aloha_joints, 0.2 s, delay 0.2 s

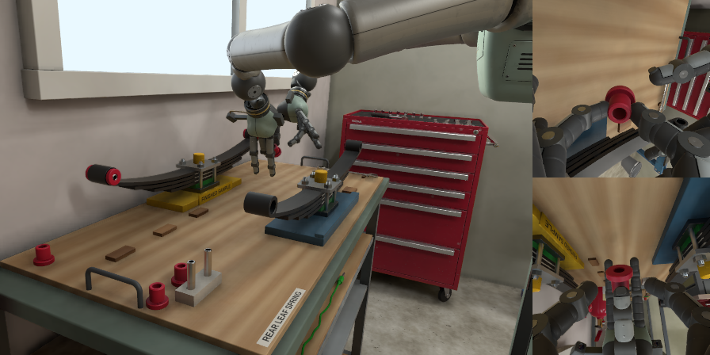R joints 88 38 -106 88 -35 26 -31, 588 -35 164, 0 71 -71, -100 0 1, 44, tips 0 -32 145, 23 102 129, 0 30 147, -23 102 129. L joints 68 34 -74 83 -59 13 -135, 589 14 154, 0 -70 -71, 0 -71 70, 15, tips 0 16 145, 23 -81 144, 0 -17 146, -23 -80 145. Torso joints 804. Base. Camera 183 967 343, 39 -88 -26, -91 -42 5
[1.181, 0.592, -1.287, 1.450, -1.033, 0.225, -2.357, 0.12, 0.000, 0.016, 0.145, 0.023, -0.081, 0.144, 0.000, -0.017, 0.146, -0.023, -0.080, 0.145, 1.533, 0.660, -1.852, 1.542, -0.617, 0.449, -0.542, 0.35, 0.000, -0.032, 0.145, 0.023, 0.102, 0.129, 0.000, 0.030, 0.147, -0.023, 0.102, 0.129, 0.804, 0.000, 0.000, 0.000]

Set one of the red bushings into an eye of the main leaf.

[1.181, 0.592, -1.287, 1.450, -1.033, 0.224, -2.356, 0.00, 0.000, 0.000, 0.139, 0.023, -0.081, 0.144, 0.000, 0.006, 0.136, -0.023, -0.080, 0.145, 1.501, 0.599, -1.853, 1.494, -0.606, 0.432, -0.535, 0.35, 0.000, -0.031, 0.145, 0.023, 0.102, 0.129, 0.000, 0.030, 0.147, -0.023, 0.102, 0.130, 0.804, 0.000, 0.000, 0.000]
